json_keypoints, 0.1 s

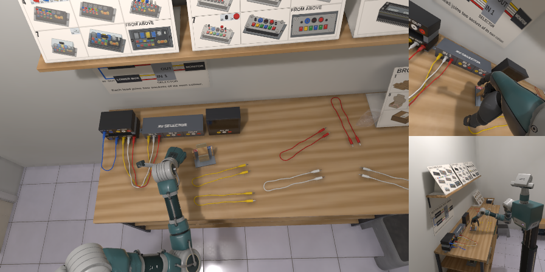R 257 -557 145, 4 5 -100, 55 -83 -2, 58, tips 15 -3 124, 15 96 125, 7 44 74, -10 41 66, -22 39 60. Base. Camera -197 -446 1276, 36 -23 -91, -70 -71 -10
{"arm": {"points": [252.1, -562.7, 265.0, 235.9, -524.3, 145.9, 279.0, -589.0, 144.6], "thumb": [15.1, -2.7, 124.2], "index": [15.2, 96.2, 125.2], "middle": [6.6, 43.9, 73.9], "ring": [-10.4, 40.6, 65.6], "little": [-21.7, 38.8, 59.8]}, "base": [0.0, 0.0, 0.000]}

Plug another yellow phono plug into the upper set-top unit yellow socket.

{"arm": {"points": [253.0, -562.4, 264.9, 236.5, -523.9, 145.9, 280.0, -588.9, 144.5], "thumb": [15.1, -3.2, 124.2], "index": [15.5, 95.7, 125.5], "middle": [6.6, 43.9, 74.0], "ring": [-10.4, 40.6, 65.0], "little": [-21.4, 38.8, 59.9]}, "base": [-38.0, -34.7, 0.051]}
